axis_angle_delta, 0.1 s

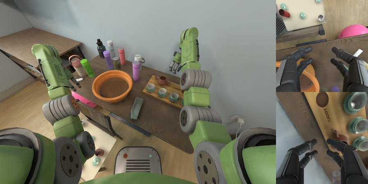R 691 -297 899, 0 0 -100, -63 77 0, 25, tips 18 -21 147, 18 21 147, -18 20 147, -18 -21 147. L 536 453 886, 1 0 -100, 65 76 0, 52, tips 18 34 146, 18 -34 147, -18 -34 146, -18 33 146. Base. Head 0 53. Camera 109 1 1389, 60 0 -80, 0 -100 0

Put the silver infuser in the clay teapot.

right position: 0.0 0.0 0.0; gripper: 2.5; thumb: 0.0 0.1 0.0; index: 0.0 -0.1 0.0; middle: 0.0 0.0 0.0; ring: 0.0 0.0 0.0
left position: -4.0 3.1 -2.2; rotation: -0.02 0.11 0.99 5.1; gripper: 5.2; thumb: 0.0 0.0 0.0; index: 0.0 0.0 0.0; middle: 0.0 0.0 0.0; ring: 0.0 0.0 0.0
base: 0.0 0.0 0.0
